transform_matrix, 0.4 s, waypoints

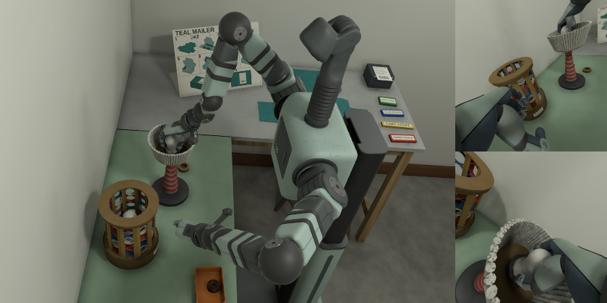R 434 -202 244, -1 1 -100, 92 -39 -1, 31, tips 14 19 104, 19 62 105, 4 63 105, -10 59 102. L 383 123 210, -21 -40 -89, -89 46 0, 31, tips 13 -10 91, 13 -70 91, 5 -36 62, -8 -34 55. Base. Camera 495 928 1368, -16 -69 -70, -99 11 11
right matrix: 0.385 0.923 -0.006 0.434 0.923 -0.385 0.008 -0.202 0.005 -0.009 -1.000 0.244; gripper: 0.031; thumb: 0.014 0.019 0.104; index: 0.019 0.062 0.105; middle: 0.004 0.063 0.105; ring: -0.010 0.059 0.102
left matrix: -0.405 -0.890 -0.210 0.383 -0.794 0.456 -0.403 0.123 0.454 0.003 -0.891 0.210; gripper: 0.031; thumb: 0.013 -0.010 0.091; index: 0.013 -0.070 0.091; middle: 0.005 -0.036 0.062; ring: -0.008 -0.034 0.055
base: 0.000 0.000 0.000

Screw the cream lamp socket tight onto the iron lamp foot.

right matrix: 0.937 0.349 -0.001 0.437 0.348 -0.937 0.018 -0.201 0.006 -0.017 -1.000 0.243; gripper: 0.016; thumb: 0.016 0.042 0.096; index: 0.017 0.046 0.101; middle: 0.003 0.055 0.103
left matrix: -0.405 -0.890 -0.209 0.383 -0.795 0.456 -0.401 0.123 0.453 0.004 -0.892 0.210; thumb: 0.013 -0.009 0.091
base: 0.000 0.000 0.001
